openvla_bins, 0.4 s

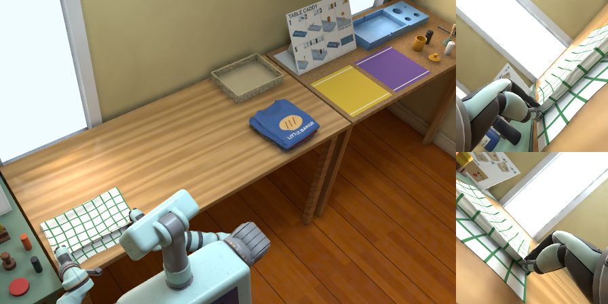R -342 243 1750, -38 24 90, -47 -88 3, 0, tips 11 31 105, 15 41 105, 4 41 106. L -552 348 1636, -38 24 89, 47 88 -4, 0, tips 12 -32 105, 17 -43 106, 2 -39 106. Base. Camera 1491, 6 -68 -73

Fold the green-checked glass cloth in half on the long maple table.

133 133 128 109 139 116 46 127 105 133 129 152 133 128 146 131 130 134 126 109 138 118 46 126 151 133 129 107 133 128 109 131 128 128 128
